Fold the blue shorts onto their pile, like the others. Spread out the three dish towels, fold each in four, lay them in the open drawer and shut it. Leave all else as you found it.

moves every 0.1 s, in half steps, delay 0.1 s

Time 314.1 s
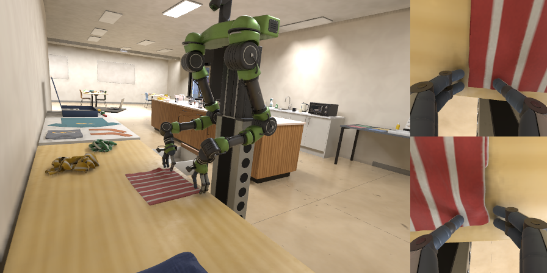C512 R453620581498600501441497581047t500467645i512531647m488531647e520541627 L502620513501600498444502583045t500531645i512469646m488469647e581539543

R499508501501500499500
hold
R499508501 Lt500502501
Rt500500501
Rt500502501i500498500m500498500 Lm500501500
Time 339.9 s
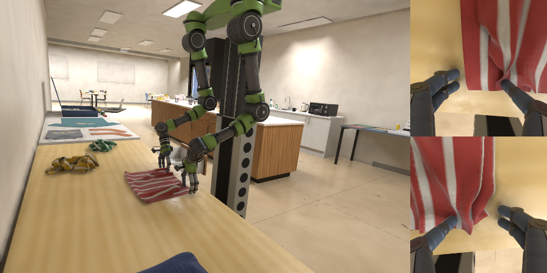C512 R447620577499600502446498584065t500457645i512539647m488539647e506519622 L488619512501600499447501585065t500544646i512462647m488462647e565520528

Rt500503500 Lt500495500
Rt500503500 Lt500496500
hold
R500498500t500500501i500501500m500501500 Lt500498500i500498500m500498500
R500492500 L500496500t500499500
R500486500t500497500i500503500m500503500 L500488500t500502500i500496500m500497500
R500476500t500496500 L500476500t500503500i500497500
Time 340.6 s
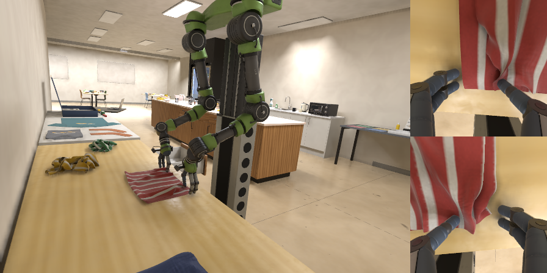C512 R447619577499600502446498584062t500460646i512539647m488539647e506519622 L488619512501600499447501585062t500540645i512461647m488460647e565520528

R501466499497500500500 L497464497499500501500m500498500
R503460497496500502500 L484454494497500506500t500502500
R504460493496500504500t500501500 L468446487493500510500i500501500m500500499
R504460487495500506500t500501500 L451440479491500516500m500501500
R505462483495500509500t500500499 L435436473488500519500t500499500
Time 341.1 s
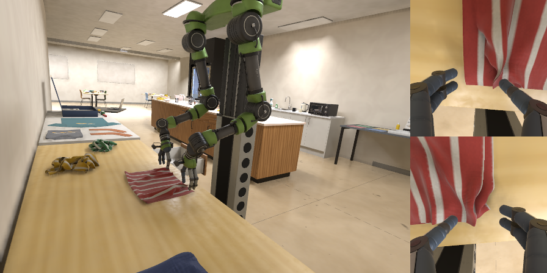C512 R447613576498600501446498584068t500457646i512542647m488542647e509518623 L486613511499600497447502585067t500543645i512458647m488458647e567519529

R505462480492500509500t500504500i500496500m500496500 L427432471487500523500t500495500i500503500m500503500
R505462480492500509500t500502500i500498500m500498500 L421432468487500523500t500498500i500502500m500502500
R505462480492500509500t500506500i500496500m500496500 L424432468486500525500t500496500i500504500m500504500
R506462478492500509500t500501500i500499500m500499500 L421432468486500525500t500499500i500501500m500501500
R507462477492500509500 L420434472486500525500t500501500
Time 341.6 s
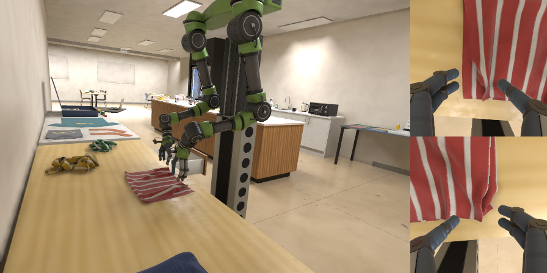C512 R448606572492600496446499584062t500460646i512539647m488539647e512516627 L472600505484598489447501585061t500540646i512461647m488461647e566519528

R510464477493500510500t500501500i500499500m500499500 L415438477487500523500t500499500i500501500m500501500
R512466475492500512500t500501500 L410444483488500522500t500499500
R513468474492500512500 L406448487488500519500t500499500m500501500
R514468472492500512500t500504500i500497500m500497500 L402450492488500519500t500496500i500503500m500503500
R514470472493500510500t500501500i500498500m500498500 L403454493489500517500t500499500i500501500m500501500
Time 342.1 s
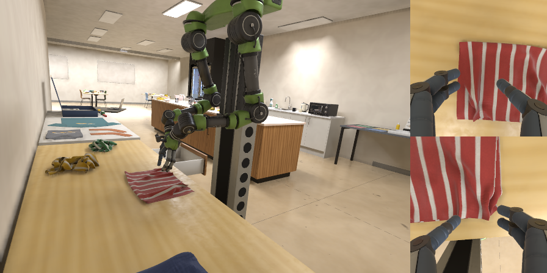C512 R450598567484598491447499584059t500462646i512538647m488538647e514513636 L453587501469593480446500584059t500538646i512462647m488462647e560521523

R512474475493500507500t500504500i500497500m500497500 L416460494491500516500t500496500i500503500m500503500
R511480483495500506500t500499500i500499500m500499500 L433468496492500512500t500501500i500501500m500501500
R507486487 L459478498t500501500
Lm500499500
hold
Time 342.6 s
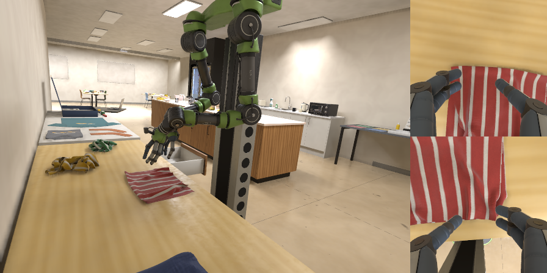C512 R451594563480597488447500585055t500464646i512536647m488536647e512512641 L439580500461589475446500584055t500536646i512464647m488465647e553523520

hold
hold
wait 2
R509504487
R520510472t500501500
R536518449501500499500
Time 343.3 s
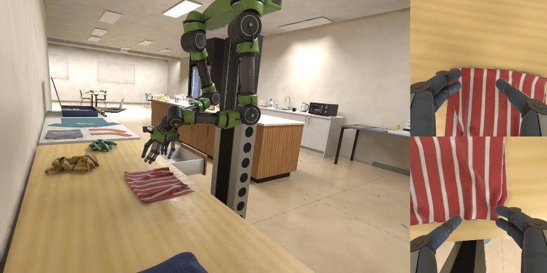C512 R453594561479597487447500585055t500463646i512536647m488536647e510512643 L438580500461588475446500584056t500537646i512464647m488464647e553523520

R548524430503500497500i500499500m500499500
R556528418
R561530412501500496500t500501500
R564530409501500496500t500504499i500497499m500497499
R564528409503500494500t500501500i500499500m500499500
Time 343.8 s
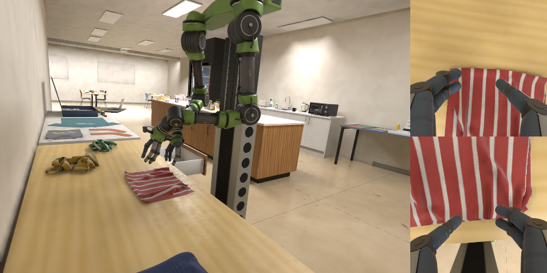C512 R461599548481598489447499585054t500464646i512535647m488535647e494516645 L438580500461588475446501584056t500537646i512464647m488464647e553523520

R564528409503500494500t500504500i500497500m500497500
R564528412t500499500i500500501m500500501
R556524424501500496500t500499500
R544518440m500501500
R528512463
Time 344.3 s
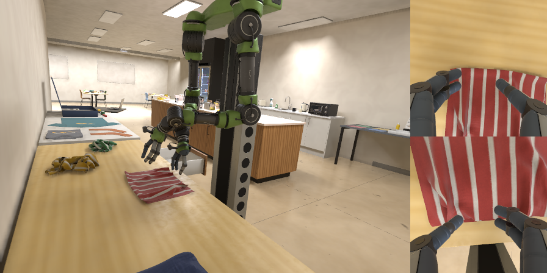C512 R473605531484598491447499585051t500466645i512534647m488533647e481521633 L438580499461588475446500584056t500537646i512464647m488464647e553523520

R516506482500500497500i500500499
hold
hold
hold
hold
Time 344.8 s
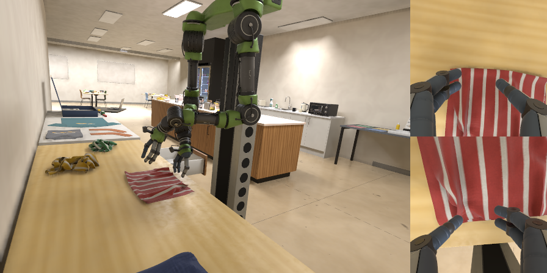C512 R475606527485598491447500585051t500466645i512533646m488534647e480522628 L438580500461588475446500584056t500537646i512464647m488464647e553523520

R498506496503500497500
R497516486505500494500
R493528475511500488500
R493538464514500485500
R491544459516500482500
R491544459515500484500
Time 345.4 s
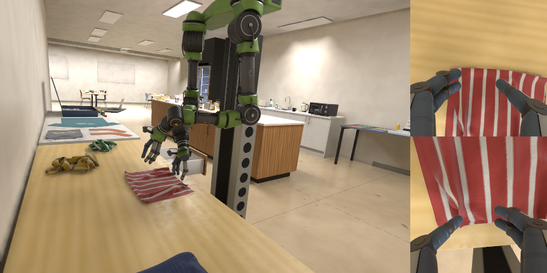C512 R474611524491600497447498585051t500466645i512534646m488534647e480524618 L438580500461588475446500584056t500537646i512464647m488464647e553523520

R493538472512500487500
R497530486
R498526496
R501524501
R501520501
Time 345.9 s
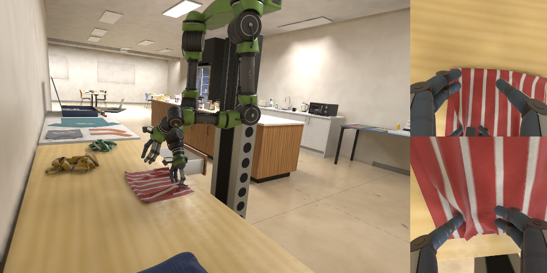C512 R473617519498600503447496584051t500466645i512534646m488534647e479524610 L438580499461588475446500584056t500537646i512464647m488464647e553523520

R501516501t500497500i500502500m500502500
R501510499
R504506496497500500500t500495500i500504500m500504500
R505504494t500494501i500504501m500504500
R507502495t500493501
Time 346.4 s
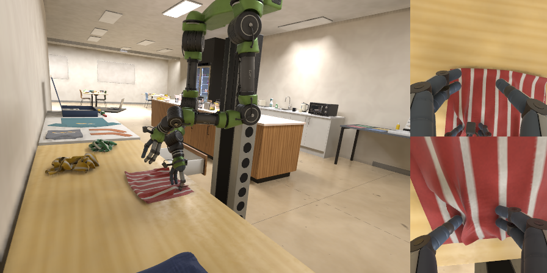C512 R473620519498600502447497585054t500464645i512535646m488536647e478524608 L438580499461588475446500584056t500537646i512464647m488464647e553523520

R507502495t500490501i500505500m500505500
R508502494i500503500m500503500
R507504493t500487500i500506500m500506500
R507504493i500504500m500504500
R507504493t500487499i500507500m500507500
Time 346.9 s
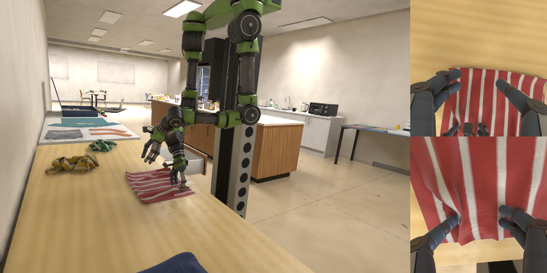C512 R475620517499600501447498585071t500454646i512542647m488542647e478524607 L438580500461588475446500584056t500537646i512464647m488464647e553523520

R507502493
R507502493t500489499i500507500m500507500
R507502493t500491499i500507500m500507500
R507502495t500492499i500508499m500508499
R507502495500500500500t500495499i500507499m500507499
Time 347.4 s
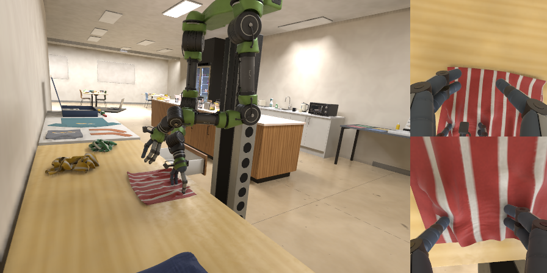C512 R475620516498600501447498585091t500442645i512550647m488550647e478524606 L438580499461588475446500584056t500537646i512464647m488464647e553523520

Rt500498501i500503500m500503500
R503498500t500505502i500497501m500496501
R501488501t500512502i500491501m500491501
R502478504t500520501i500485500m500485500
R498464517t500528499i500480499m500480499
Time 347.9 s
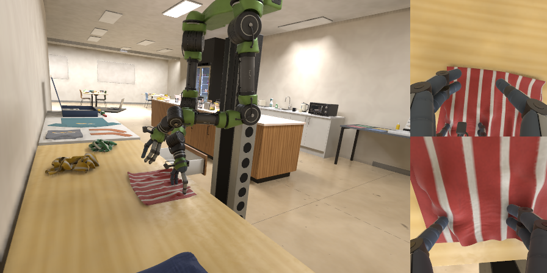C512 R476620515499600501447498585091t500443646i512552647m488551647e478524605 L438580499461588475446500584056t500537646i512464647m488464647e553523520

R496454529t500498499i500504499m500504499
R494462530m500511500
Ri500512500
hold
hold
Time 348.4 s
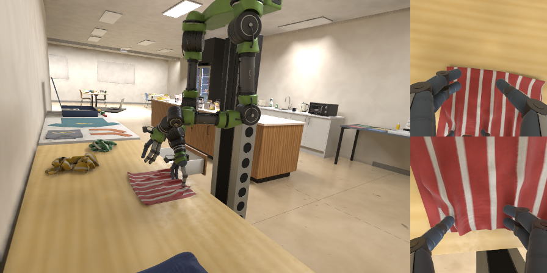C512 R475613519499600501447498585084t500449645i512550647m488550647e479524612 L438580500461588475446500584056t500537646i512464647m488464647e553523520

hold
hold
R499498507t500503500i500498500m500498500 L497510506503502497500m500501500
R498494517t500508500i500494500m500494500 L491520510505502491500t500499500i500501500
R494492530500502500500t500505500i500495500m500495500 L481536518511504485500
